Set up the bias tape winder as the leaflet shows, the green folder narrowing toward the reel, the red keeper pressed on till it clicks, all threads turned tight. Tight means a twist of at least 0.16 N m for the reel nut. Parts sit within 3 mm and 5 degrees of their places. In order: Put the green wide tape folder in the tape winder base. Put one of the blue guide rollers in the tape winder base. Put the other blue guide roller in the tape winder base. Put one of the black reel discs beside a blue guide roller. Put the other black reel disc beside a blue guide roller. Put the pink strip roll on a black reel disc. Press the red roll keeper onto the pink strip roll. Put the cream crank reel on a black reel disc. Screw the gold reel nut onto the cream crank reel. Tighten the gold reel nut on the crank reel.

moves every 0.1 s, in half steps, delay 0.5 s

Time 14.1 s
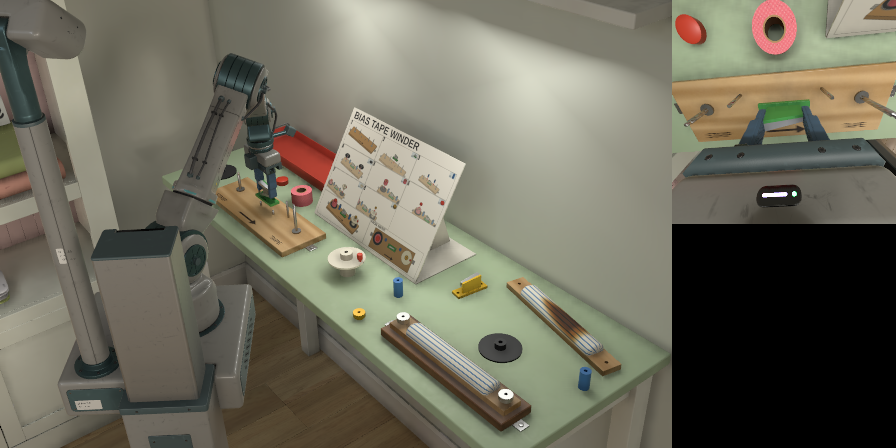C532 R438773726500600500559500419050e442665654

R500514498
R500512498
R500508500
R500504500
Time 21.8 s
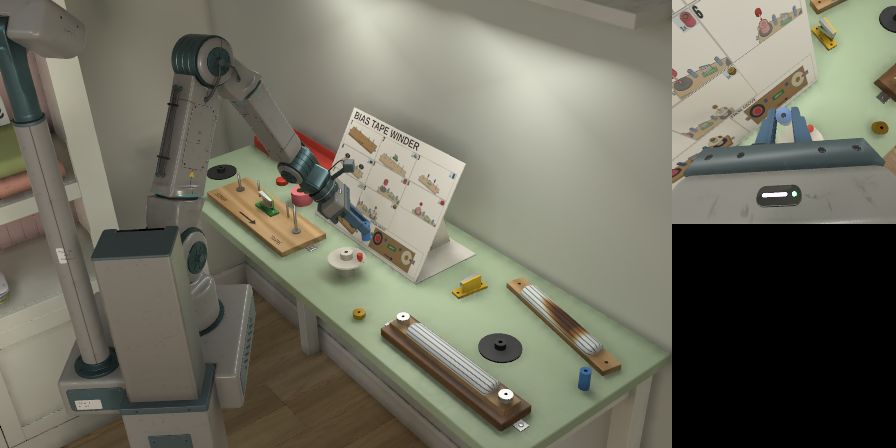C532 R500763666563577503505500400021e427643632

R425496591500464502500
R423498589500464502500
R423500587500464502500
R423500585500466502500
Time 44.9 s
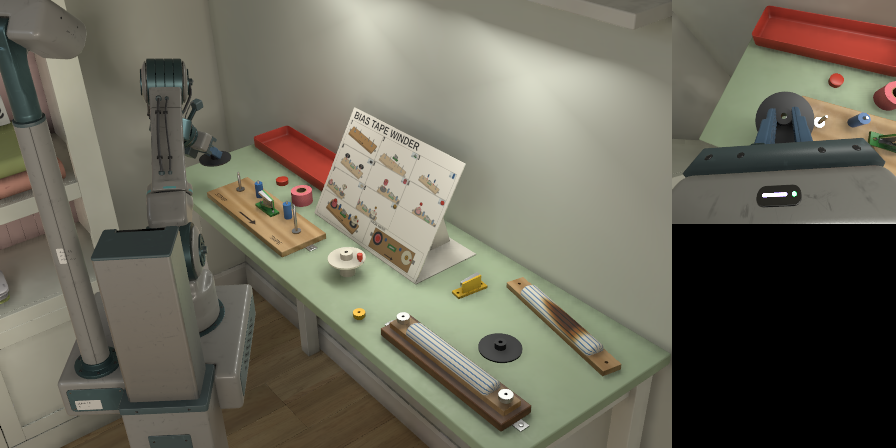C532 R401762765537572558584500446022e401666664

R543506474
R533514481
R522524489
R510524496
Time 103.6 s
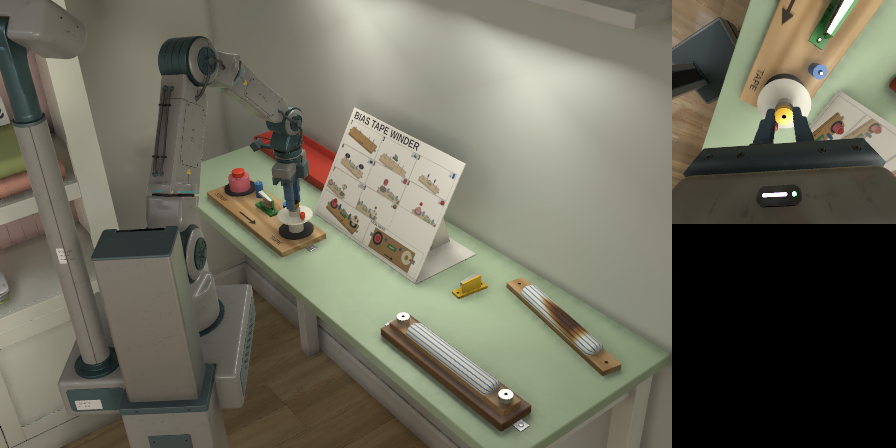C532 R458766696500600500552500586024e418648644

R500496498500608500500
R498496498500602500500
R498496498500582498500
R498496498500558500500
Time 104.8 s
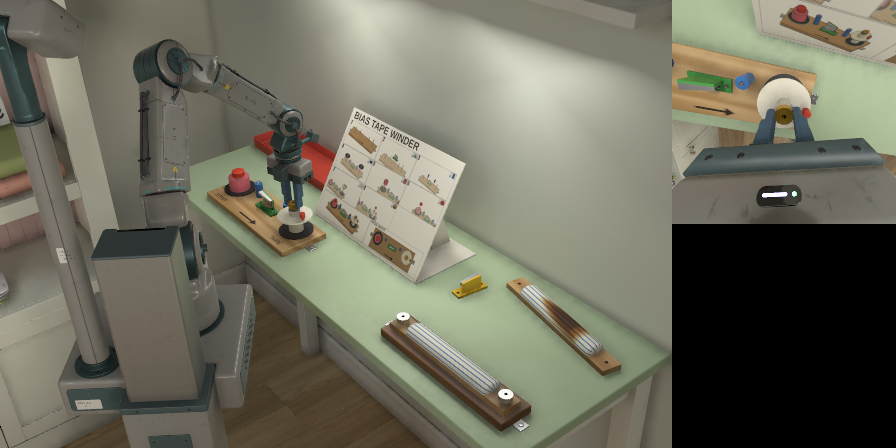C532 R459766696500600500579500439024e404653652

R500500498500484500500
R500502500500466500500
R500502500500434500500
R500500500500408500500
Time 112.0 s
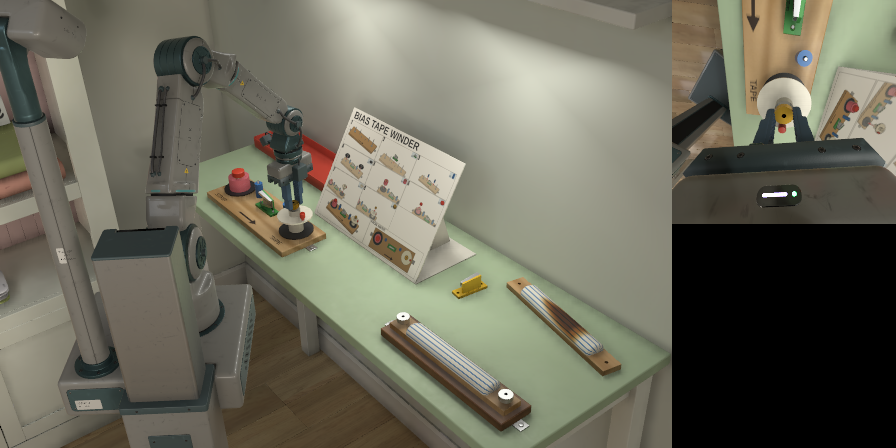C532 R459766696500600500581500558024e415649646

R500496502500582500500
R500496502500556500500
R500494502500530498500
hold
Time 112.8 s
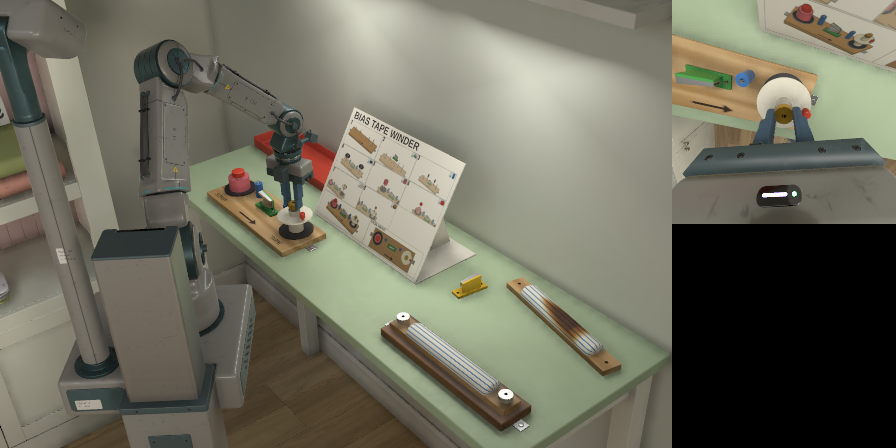C532 R458766696500600499580500439024e404654652

hold
R500500498498496500500
R500502498498484500500
R500502500500466500500
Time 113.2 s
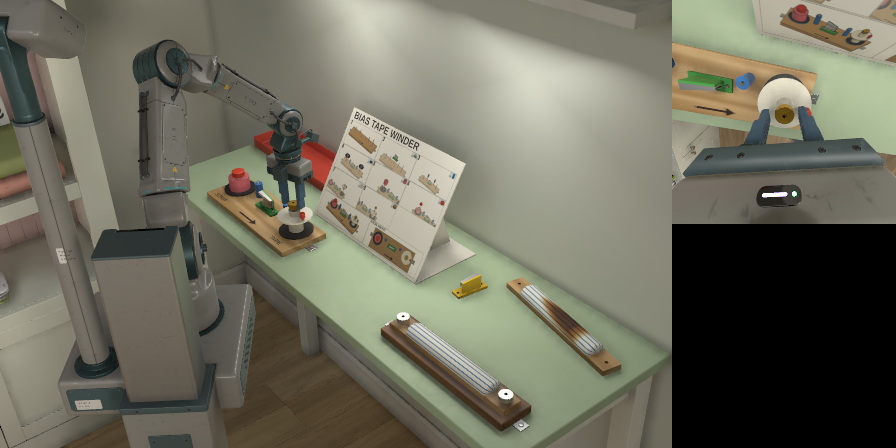C532 R458765697500600500579500438040e404653652

R500502500500434500500
R502500500500408500500
R502500500500398500500
R500498500500394500500
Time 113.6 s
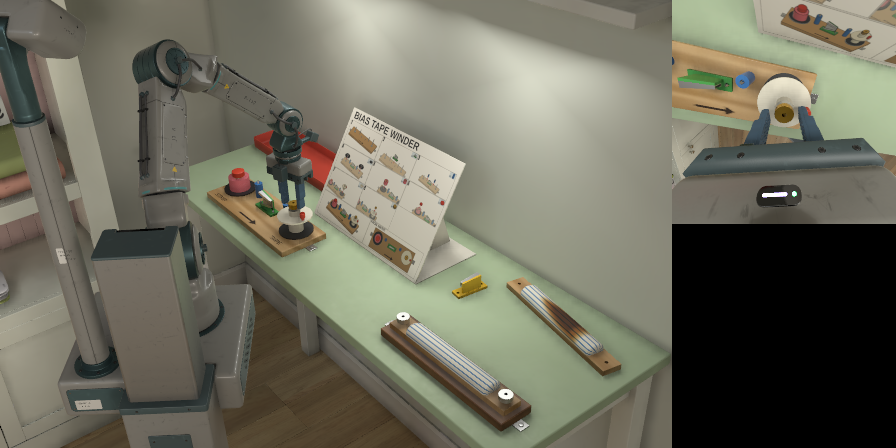C532 R458766696500600499582500443040e404653652

R500500498500394500500
R500500500500396500500
R500500500500396500500
R500498500500394500500
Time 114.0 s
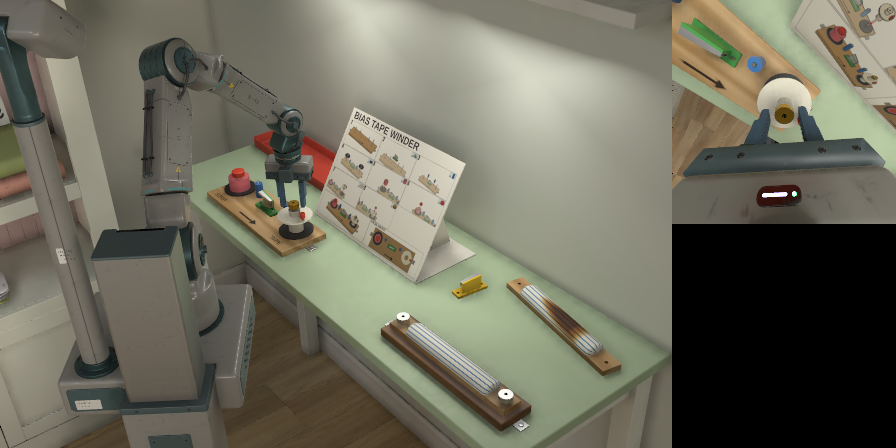C532 R458766696500600500600500500040e410651649

R500500500498394500500e535492481
R500500500498394500500
R500500500500396500500
R500500500500396500500
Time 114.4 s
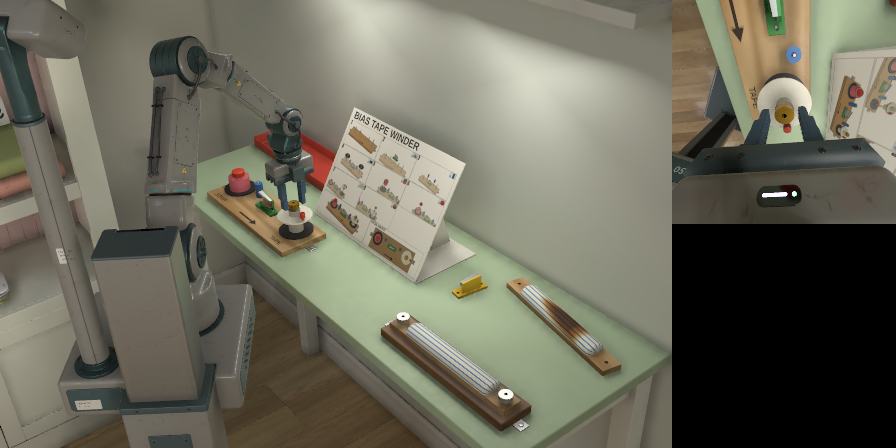C532 R458766696500600500570500572040e416649645

R500500500498394500500
R500500500498394502500
R500500500498396502500
R500500500500396500500
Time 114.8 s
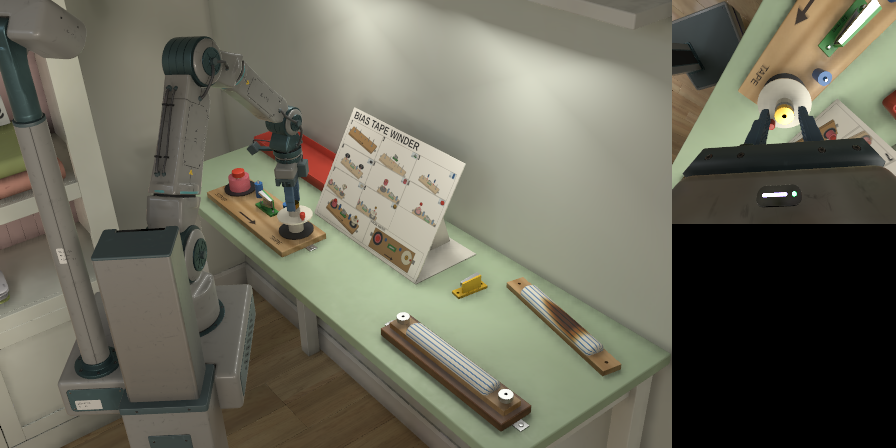C532 R458766696501600500497500600040e423647641

R500500500500394500500
R500500498500394500500
R500500500498396500500
R500500500498396500500
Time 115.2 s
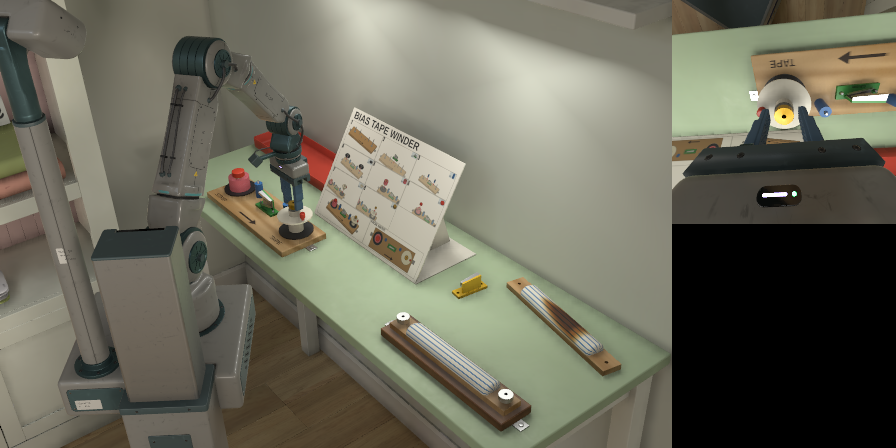C532 R458766696500600500427500568040e429647639

R500500500500394500500
R500500500500394500500
R500500500498396500500
R500500500498396500500
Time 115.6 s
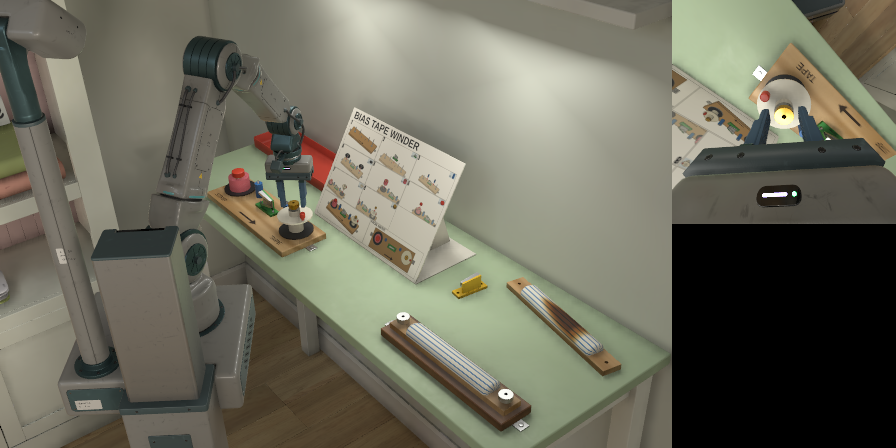C532 R458766696500600500400500495040e434647636

R500500500500394500500
R500500498500394502500
R500502500498396500500
R500502500498396500500
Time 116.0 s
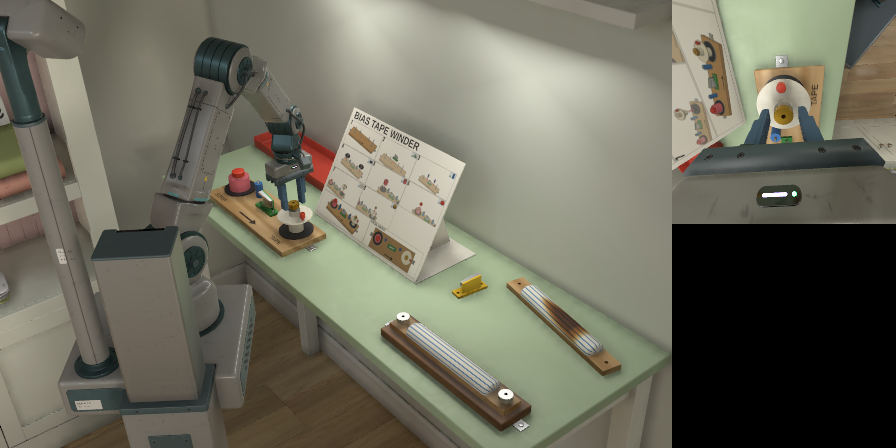C532 R458766696500600500433500426040e440648633

R500500500500394500500e539512483
R502500500500398502494
R502500500500420500500
R498500502500444500500
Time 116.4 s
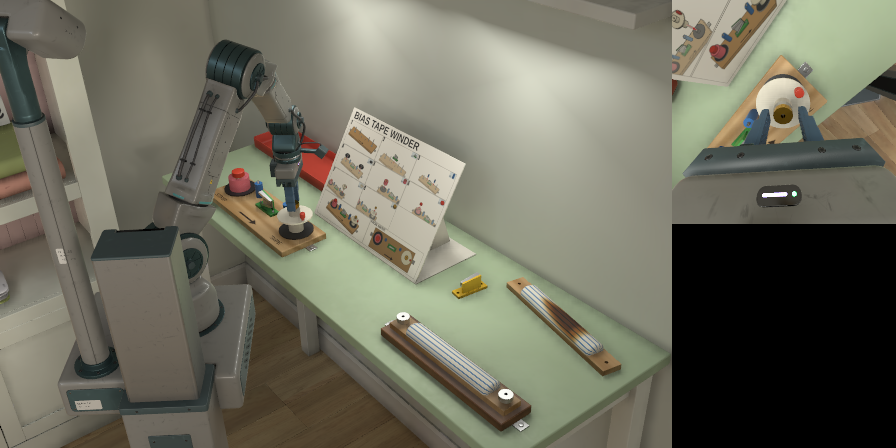C532 R458766696500600500506500400040e446649631

R496500500500472500500
R500500498500492500500
hold
R500500500500500500480
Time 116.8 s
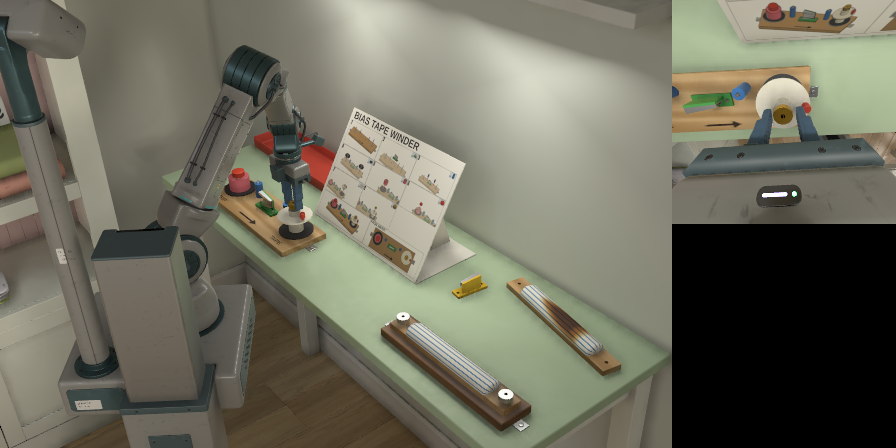C532 R459766696500600500571500429034e453652627

hold
hold
hold
R500500500500508500500
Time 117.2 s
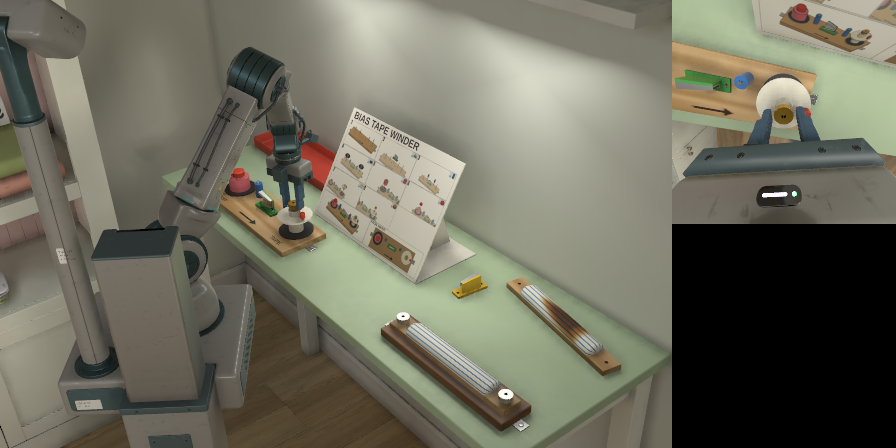C532 R458766696500600500579500439034e454652627

R500500500500546500500
R500500500500586500500
R502498500500604500500
R502498500502608500500
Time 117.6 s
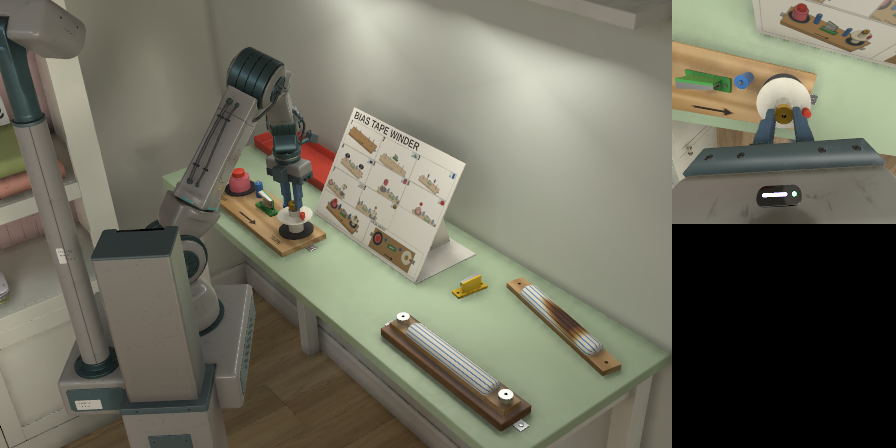C532 R458766696500600500579500439024e454652627

R502498500502608500500
R502498500502608500500
R502498498502608498500
R502498498500608498500
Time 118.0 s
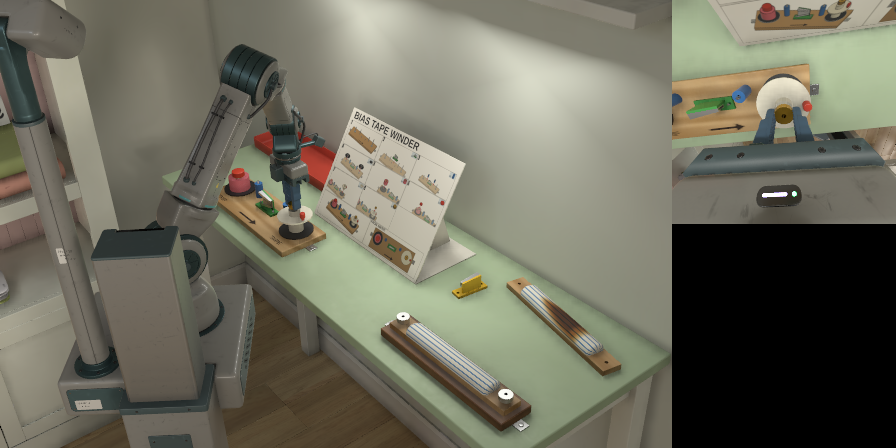C532 R458766696500600500537500407024e449651629

R502498498500608500500
R502498498502608498500
R500498498500608498500
R500496496500608500500
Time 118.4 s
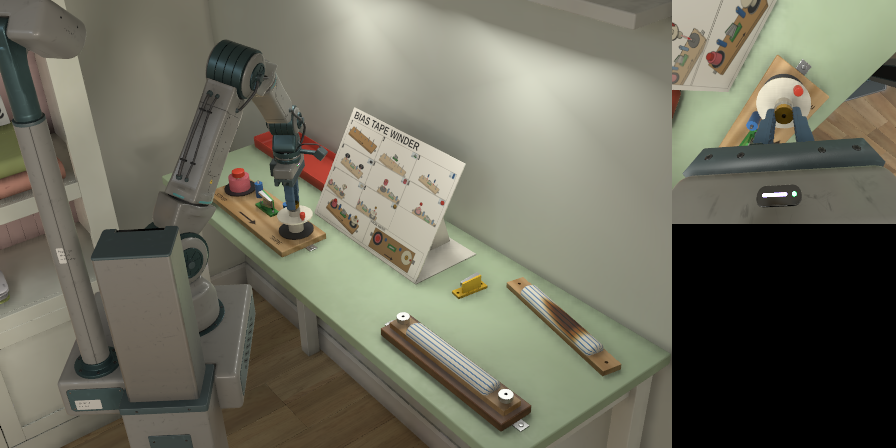C532 R458766697500600500458500409024e443649632

R500496496500608500500
R500496496500608498500
R500496496500608498500
R500496496500608500500
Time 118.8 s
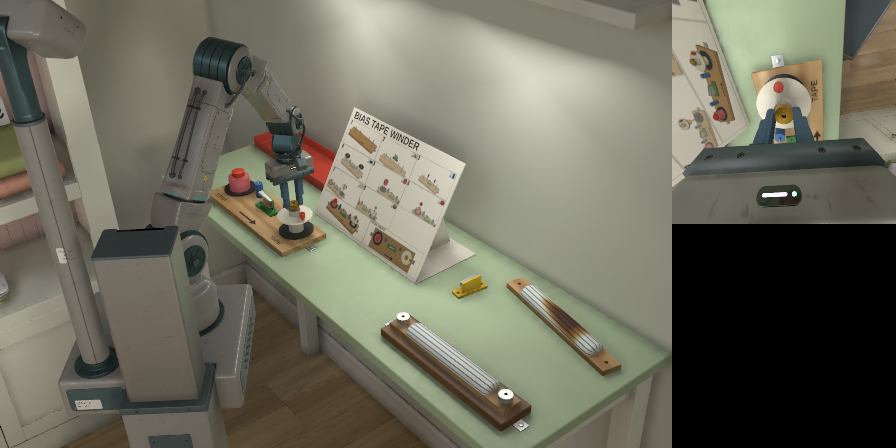C532 R458766697500600500405500468024e436648635

R500496496500608500500
R498496496500606500500
R498496498500606500500
R498496498500608500500
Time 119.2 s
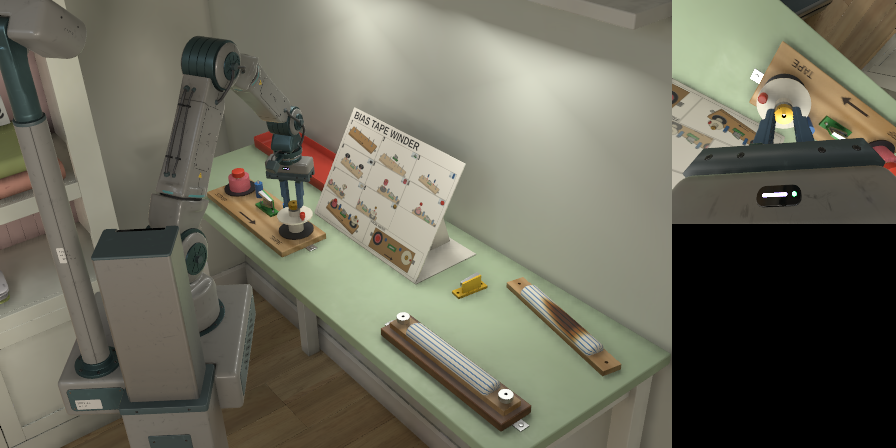C532 R458766697500600500412500547024e430647638

R498496498500608498500
R498496498500608498500
R498496498502608500500
R498496498502608500500
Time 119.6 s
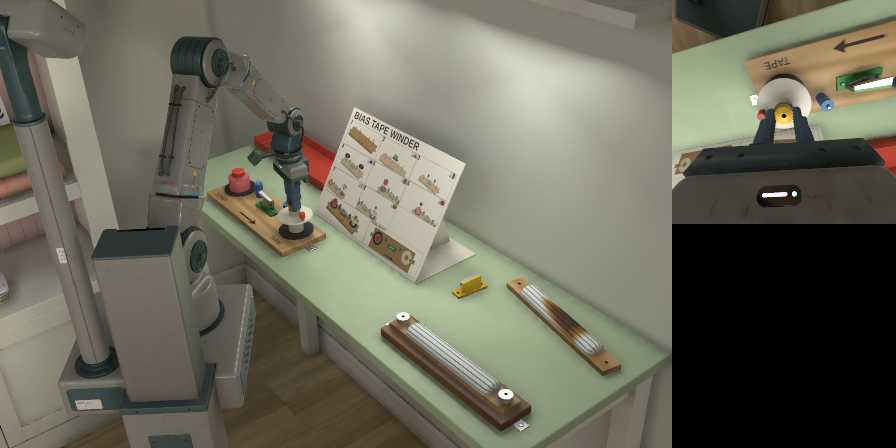C532 R459766697500600500473500596024e424648641

R498496500500608500500
R498496500500608500500e474506511
R498496500502608498500
R498494500500608498500
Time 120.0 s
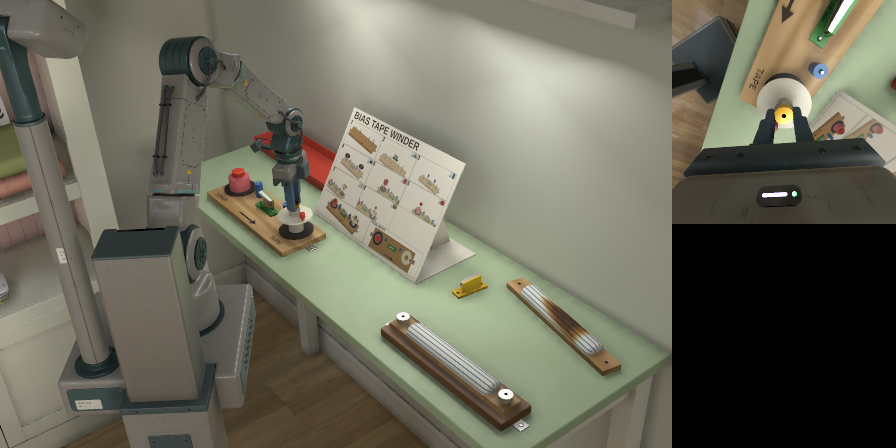C532 R459766696500600500552500586024e418649644

R498494500500608500500
R500494500502604500500
R500496500500586498500
R500498500500560498500
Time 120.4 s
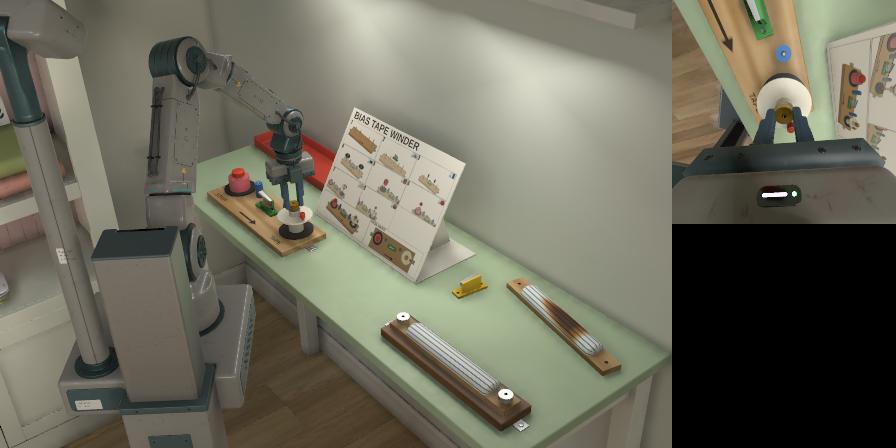C532 R459766696500600500598500521024e412650647

R500498500500532500500
hold
hold
hold
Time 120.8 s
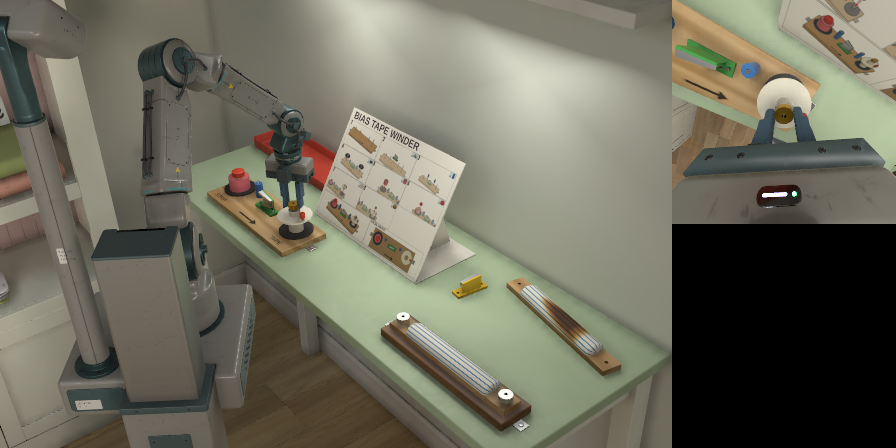C532 R458766696500600500587500451027e406653651

hold
hold
R498496498
hold
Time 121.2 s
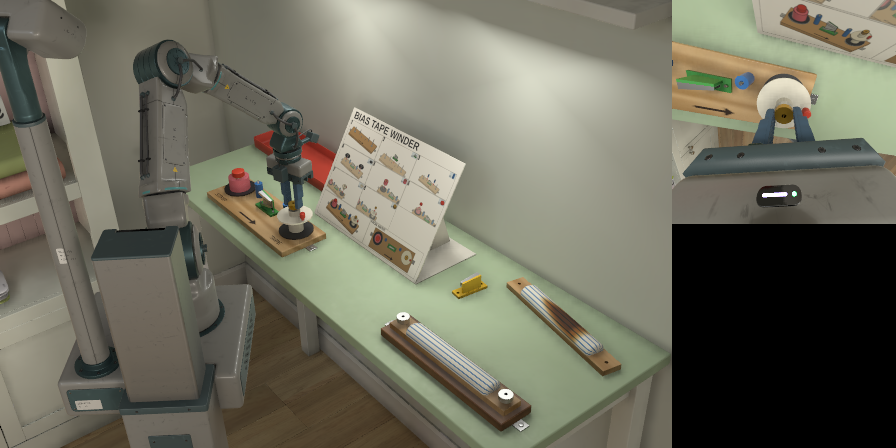C532 R459766696500600500579500439026e404654652

hold
R500496498500500500516
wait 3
R500486500
R498460500
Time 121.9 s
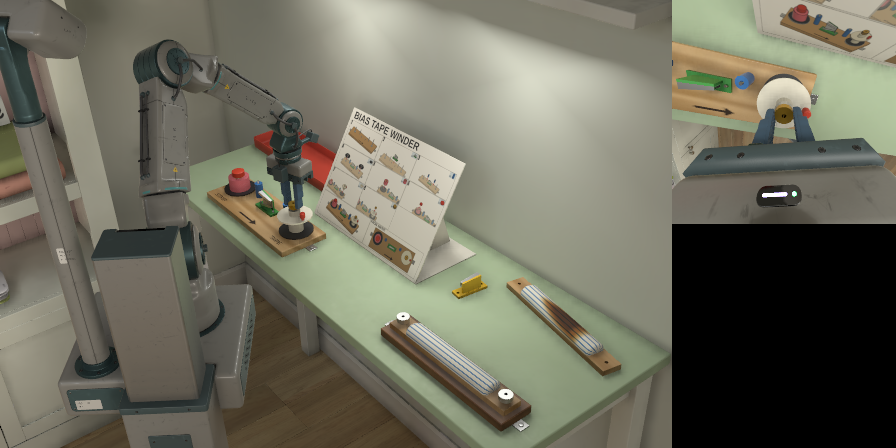C532 R459766696500600500579500439040e404653652

R500432498500500500509e485478471
R500410498e475478467
R500410500500500500518e473482471
R498426500e473490483
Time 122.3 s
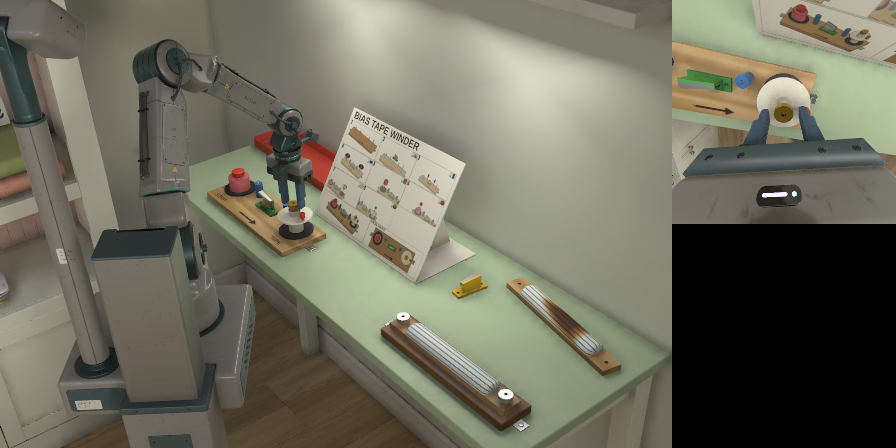C532 R459764696500600500579500439042e404653651

R500452500e478498495
R500478500
hold
hold
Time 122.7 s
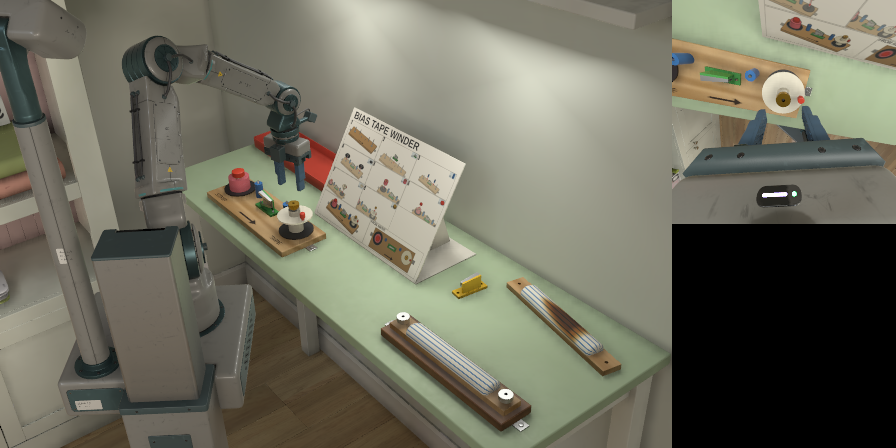C532 R458747696501600500579500439060e399648644

hold
hold
hold
hold
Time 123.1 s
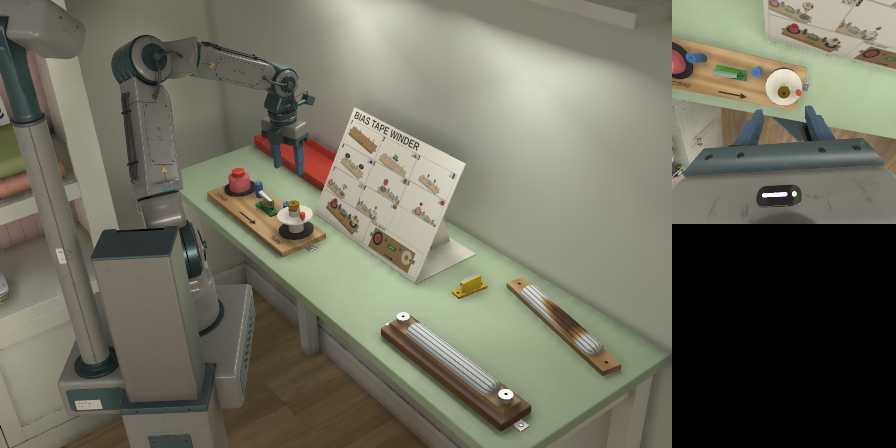C532 R458741696500600500579500439060e396648643

R500500502
hold
hold
hold
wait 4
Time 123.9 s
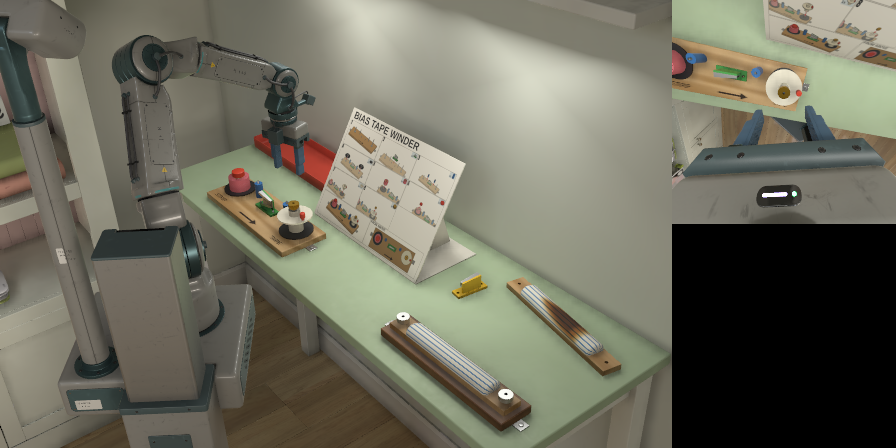C532 R458741696500600500579500439060e396648643

hold
hold
hold
hold
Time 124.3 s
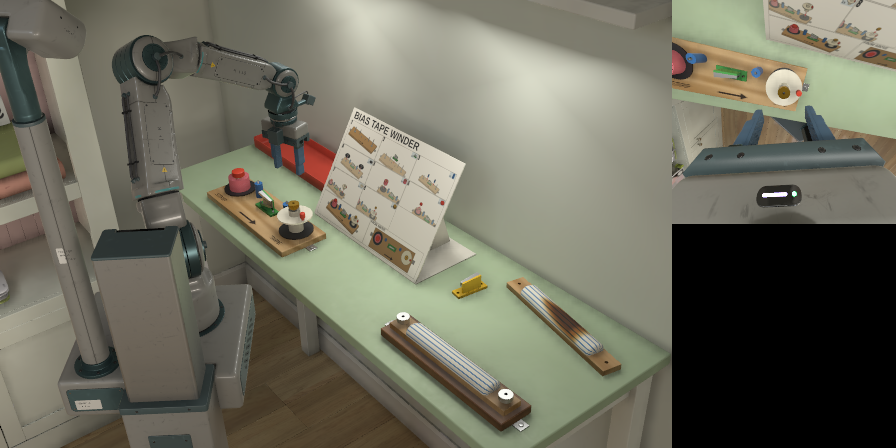C532 R458741696500600500579500439060e396648643

hold
hold
hold
hold
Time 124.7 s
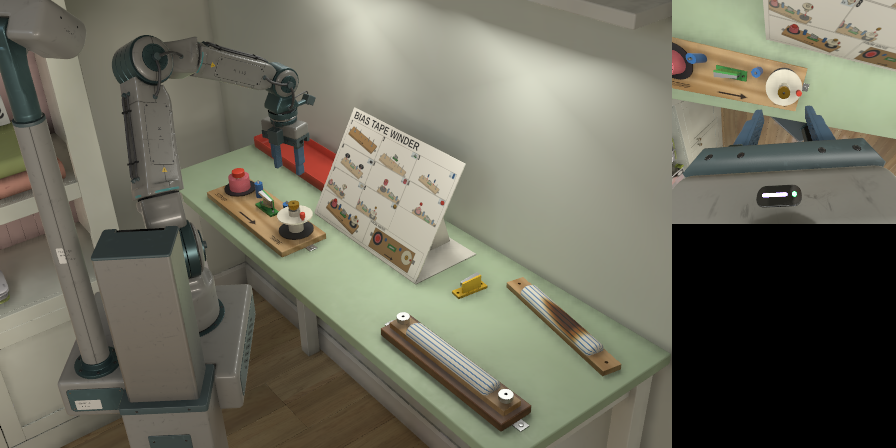C532 R458741696500600500579500439060e396648643

done
